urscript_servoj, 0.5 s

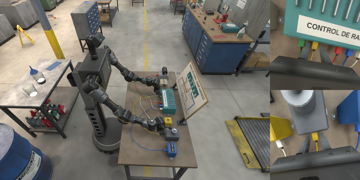R joints 40 13 5 50 -37 -73 24, 682 -370 922, 26 0 -97, 2 -100 0, 35. L joints 37 -6 -17 58 -1 -80 20, 671 118 927, 27 1 -96, 2 -100 0, 35. Torso joints 930. Base. Camera 479 -1025 2163, -6 70 -71, 100 6 -2
servoj([0.6950, 0.2308, 0.0888, 0.8771, -0.6440, -1.2767, 0.4271]) # right
rq_move(174) # right
servoj([0.6387, -0.1081, -0.2973, 1.0195, -0.0132, -1.4015, 0.3431]) # left
rq_move(174) # left
set_torso([0.930])
set_base([0.000, 0.000, 0.0000])

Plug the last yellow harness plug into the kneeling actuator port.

servoj([0.6220, 0.1026, 0.4232, 1.2391, -0.9232, -1.6344, 0.4658]) # right
rq_move(93) # right
servoj([0.4568, -0.0200, -0.4214, 1.6095, 0.0253, -1.6921, 0.4084]) # left
rq_move(93) # left
